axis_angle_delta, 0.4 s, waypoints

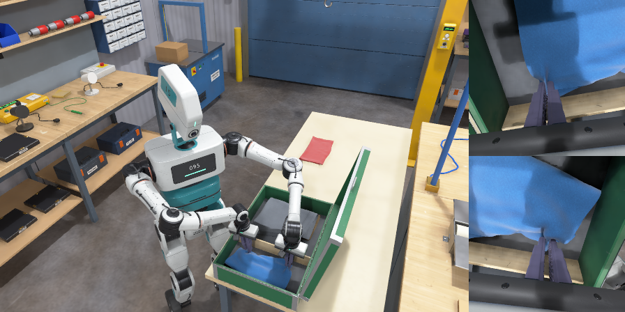R 355 140 39, -2 15 -99, -82 -57 -7, 8. L 518 254 38, -13 7 -99, -81 -58 7, 4. Base. Camera 1309 -383 1319, -74 37 -57, 47 88 -4

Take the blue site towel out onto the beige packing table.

right position: -1.1 -0.7 -0.2; rotation: 0.54 0.44 -0.72 0.1; gripper: 4.6
left position: 0.0 0.0 0.0; rotation: 0.85 0.52 0.10 0.2; gripper: 0.3
base: 0.0 0.0 0.0
